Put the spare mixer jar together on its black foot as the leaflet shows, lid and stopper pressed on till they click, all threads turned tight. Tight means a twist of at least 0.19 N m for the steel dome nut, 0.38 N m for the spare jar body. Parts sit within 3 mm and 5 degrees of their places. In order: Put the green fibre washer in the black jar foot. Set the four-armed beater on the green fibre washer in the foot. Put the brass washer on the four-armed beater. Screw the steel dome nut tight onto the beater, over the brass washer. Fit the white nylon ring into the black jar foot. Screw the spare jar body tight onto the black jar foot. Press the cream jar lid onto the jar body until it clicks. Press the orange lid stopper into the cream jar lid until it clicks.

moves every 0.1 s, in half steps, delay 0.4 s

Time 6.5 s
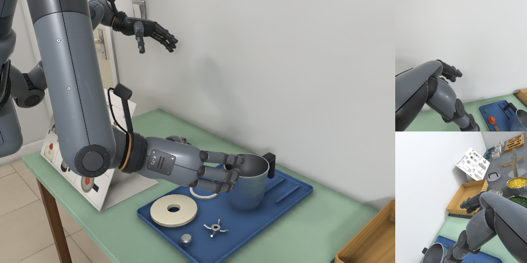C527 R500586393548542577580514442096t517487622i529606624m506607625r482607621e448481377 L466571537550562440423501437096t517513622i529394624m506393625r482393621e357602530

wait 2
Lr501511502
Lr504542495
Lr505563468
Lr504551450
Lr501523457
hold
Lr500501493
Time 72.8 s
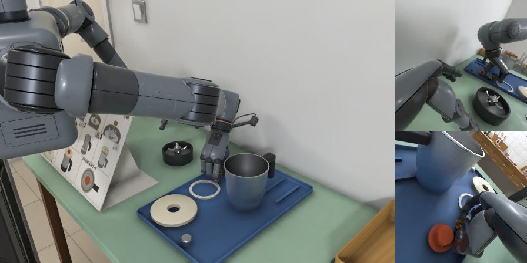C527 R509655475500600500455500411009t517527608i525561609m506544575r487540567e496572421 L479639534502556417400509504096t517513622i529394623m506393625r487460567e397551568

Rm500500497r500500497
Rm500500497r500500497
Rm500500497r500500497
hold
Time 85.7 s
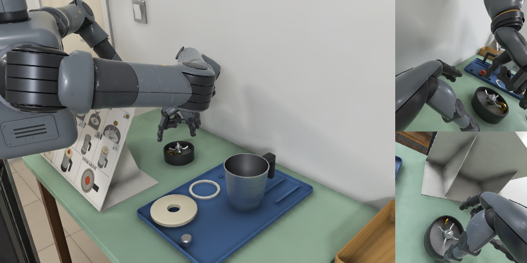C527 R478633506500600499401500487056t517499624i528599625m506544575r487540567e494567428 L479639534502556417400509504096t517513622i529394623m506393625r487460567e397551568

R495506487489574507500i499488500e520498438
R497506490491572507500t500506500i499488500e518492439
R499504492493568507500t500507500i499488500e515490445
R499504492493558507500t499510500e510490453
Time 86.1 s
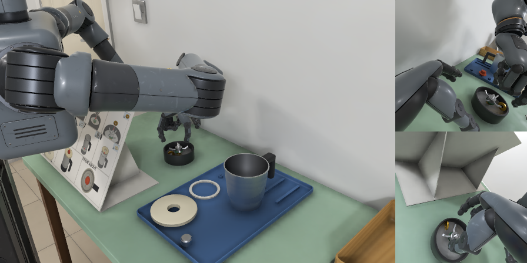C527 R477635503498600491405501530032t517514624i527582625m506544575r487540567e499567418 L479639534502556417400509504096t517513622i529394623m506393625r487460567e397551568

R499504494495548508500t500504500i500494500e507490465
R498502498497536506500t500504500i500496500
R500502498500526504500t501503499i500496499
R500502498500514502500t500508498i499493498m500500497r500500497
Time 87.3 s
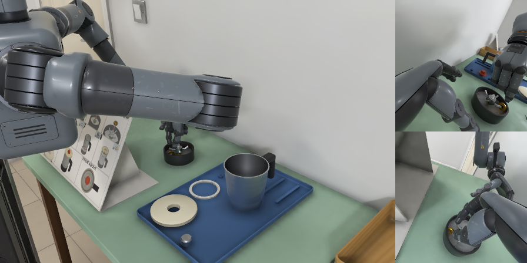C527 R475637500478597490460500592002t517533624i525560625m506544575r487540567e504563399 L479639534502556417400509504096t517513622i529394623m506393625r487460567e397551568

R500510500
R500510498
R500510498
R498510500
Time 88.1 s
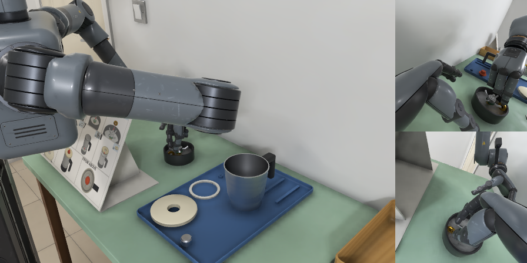C527 R475641501478597490460500592003t517533624i525560625m506544575r487540567e503565400 L479639534502556417400509504096t517513622i529394623m506393625r487460567e397551568

R500510498
R500510500
R500510500
R500508500
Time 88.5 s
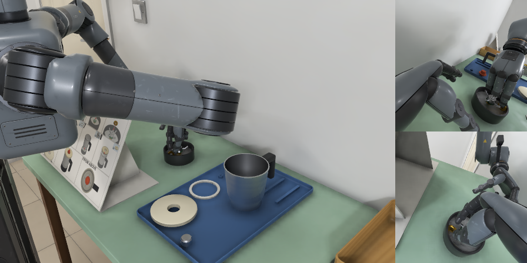C527 R475642501478597490460500592003t517533624i525560625m506544575r487540567e503567400 L479639534502556417400509504096t517513622i529394623m506393625r487460567e397551568

R500508500i500501500
R500510500
hold
R500498500t499500499i500502500
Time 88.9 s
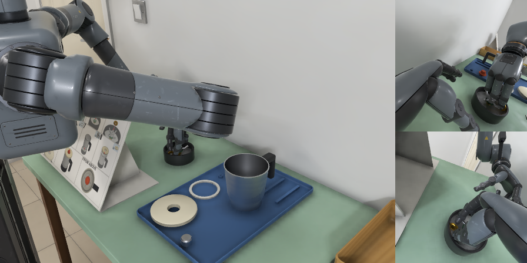C527 R475645501478597490460500592002t517533624i525559625m506544575r487540567e503568401 L479639534502556417400509504096t517513622i529394623m506393625r487460567e397551568

Ri500503500
hold
R500500500
hold
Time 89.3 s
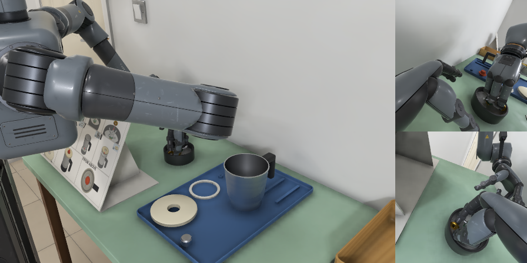C527 R475646501478597491460500592002t517533624i525559625m506544575r487540567e502569401 L479639534502556417400509504096t517513622i529394623m506393625r487460567e397551568

Rt499499501i500501501
Rt500501500i500499500m500500499r500500499
Rt501505499i500495498m500500497r500500497
Rt501506498i500494497
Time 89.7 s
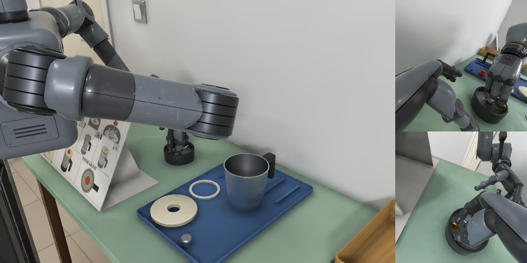C527 R475646501478597490460500592003t517533623i525561624m506544575r487540567e503568401 L479639534502556417400509504096t517513622i529394623m506393625r487460567e397551568

Rt501504499i500496499m500500497r500500497
R500502500t500500501i500501501m500500497r500500497
R498502500m500500497r500500497
R498504500m500500497r500501498
Rt500501499i500499500
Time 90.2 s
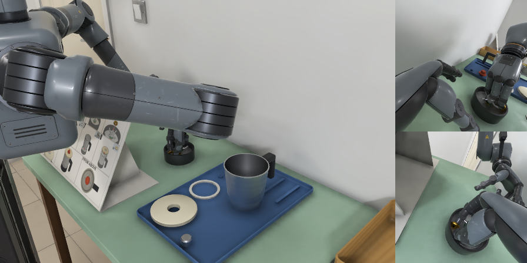C527 R475646501478597490460500592000t517536622i524556623m506544573r487540565e503568401 L479639534502556417400509504096t517513622i529394623m506393625r487460567e397551568

R500502500t500502499
R500502500
hold
Rt500502500i500499500
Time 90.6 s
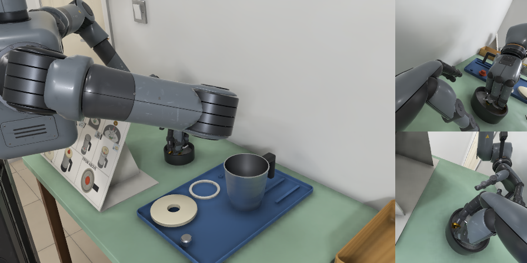C527 R475646501478597490460500592000t517536623i524557624m506544569r487540561e502569401 L479639534502556417400509504096t517513622i529394623m506393625r487460567e397551568

Ri500498500
Ri500499500r500500499
Ri500498499
Rt500503499m500500499
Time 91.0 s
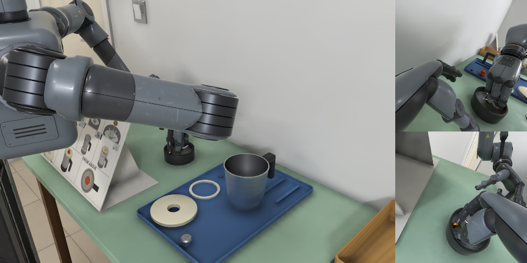C527 R475646501478597490460500592000t518537623i524556624m506544568r487541561e502569401 L479639534502556417400509504096t517513622i529394623m506393625r487460567e397551568

Rm500500498r500501499
Rt500504499i500498500
R500498500i500497499m500500498r500501498
R502486500
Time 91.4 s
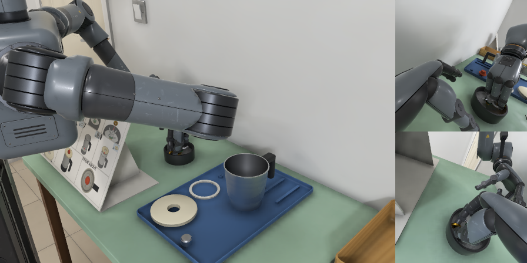C527 R475646501478597490460500592000t518538623i524555624m506544568r487541560e502569401 L479639534502556417400509504096t517513622i529394623m506393625r487460567e397551568

R502476500i500496499
R500474500i500497499
R500474500t501501500i500499500
R502472500m500500502r500499502
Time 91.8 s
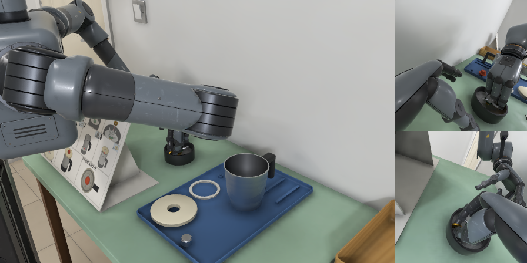C527 R475646501478597490460500592000t517539623i524555624m506544566r487542559e502569401 L479639534502556417400509504096t517513622i529394623m506393625r487460567e397551568

R500472502
R500474502m500500502r500499502
R500478500m500500502
Rr500500501
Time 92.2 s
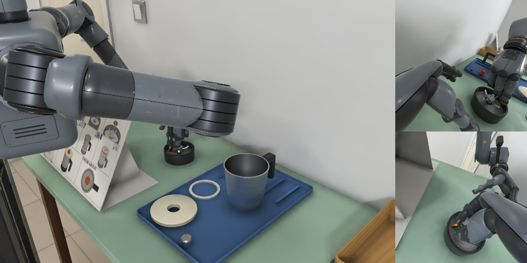C527 R475641501478597490460500592000t517539623i524554624m506544565r487542558e503566400 L479639534502556417400509504096t517513622i529394623m506393625r487460567e397551568

hold
hold
hold
hold
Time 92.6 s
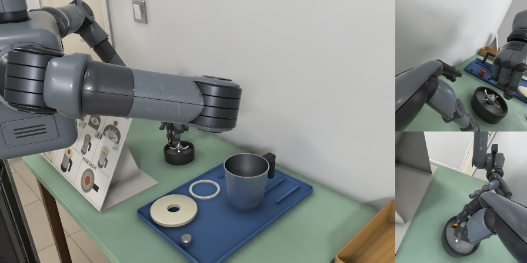C527 R475635501478597490460500592000t517538623i524555624m506544568r487541560e504564399 L479639534502556417400509504096t517513622i529394623m506393625r487460567e397551568

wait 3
R514494497496500498500
R532490497491498493500
R553496497485496487500e502474522
R569508496480496480500e501470536
R584518500474496475500
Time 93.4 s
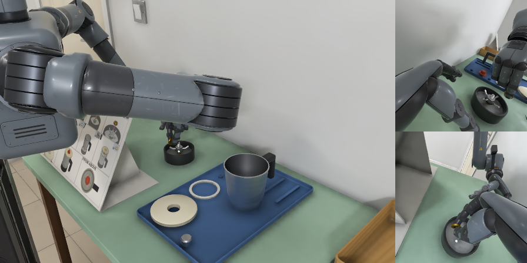C527 R476635501478597490460501592000t517538623i524555624m506544569r487541561e504564399 L479639534502556417400509504096t517513622i529394623m506393625r487460567e397551568

R590528502470496473500t501502499
R578540505474496474500t501503499i500497499
R556550505480496478500t501504499i500496499m500500499r500500499
R532548505487496485500m500500498
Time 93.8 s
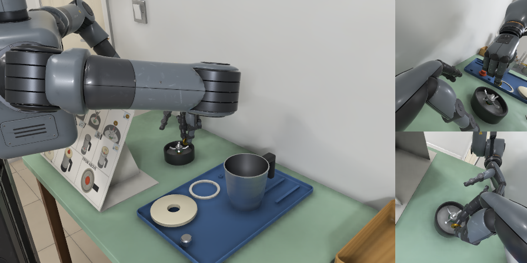C527 R489635500491597477459517590000t517538623i524555624m506544569r487541561e504559404 L479639534502556417400509504096t517513622i529394623m506393625r487460567e397551568

R514540503493498489500t501505498i500495498m500500497r500501498
R502522500m500500497r500501498
Rt501504499r500501498
R500500500t501502500i500499500r500500499
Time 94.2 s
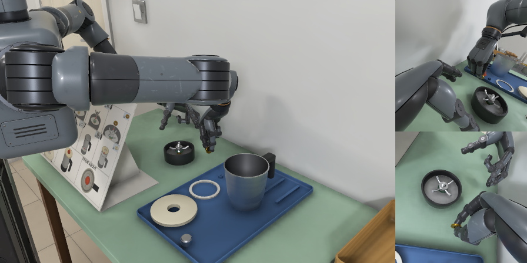C527 R505645501507591460461539583000t517539623i524554624m506544568r487541560e501559417 L479639534502556417400509504096t517513622i529394623m506393625r487460567e397551568

Rt501501500m500500502r500499501
Rm500500503r500499502
R500504500r500499502
R500508500
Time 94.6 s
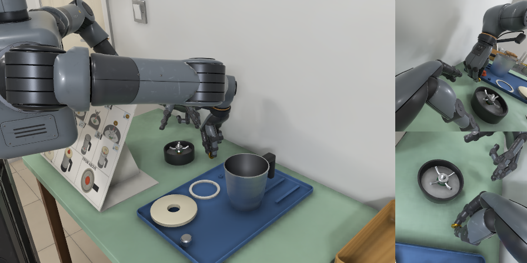C527 R506649501510590458462542582000t517539623i524554624m506544565r487542558e499562420 L479639534502556417400509504096t517513622i529394623m506393625r487460567e397551568

R500510500m500500501r500500501
R500508498r500500501
R498508498e500498504
R498508500
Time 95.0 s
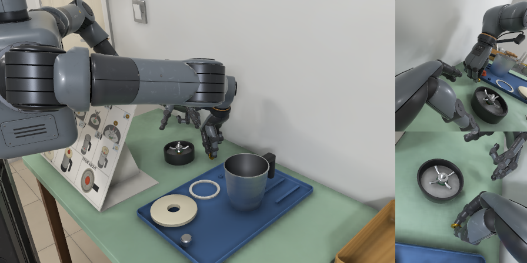C527 R506649501510590459462542582000t518538623i524555624m506544568r487541560e499562420 L479639534502556417400509504096t517513622i529394623m506393625r487460567e397551568

R500508500
R500510500
R500498500t501503499
Rt501504499
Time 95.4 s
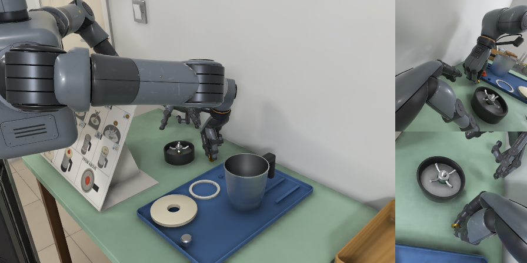C527 R506651501510590459462542582000t518538623i524555624m506544568r487541561e499563421 L479639534502556417400509504096t517513622i529394623m506393625r487460567e397551568

hold
Ri500498499
hold
R500500498t501502500
